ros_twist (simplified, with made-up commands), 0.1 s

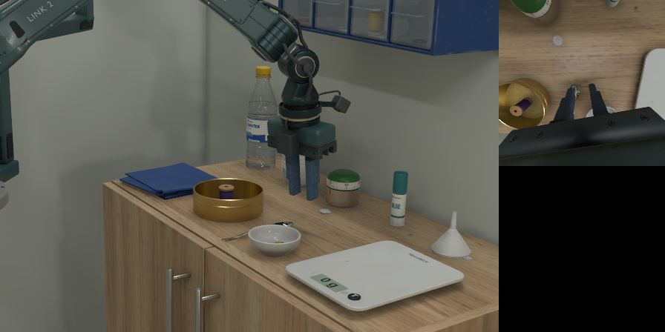R 492 277 75, 7 10 -99, 85 -53 0, 27. Camera 653 -1046 508, -18 94 -28, 98 20 2

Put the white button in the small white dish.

twist: {linear: {x: 0.051, y: 0.193, z: -0.049}, angular: {x: 0.19, y: -0.14, z: 0.28}}
gripper: {position: 0.027}
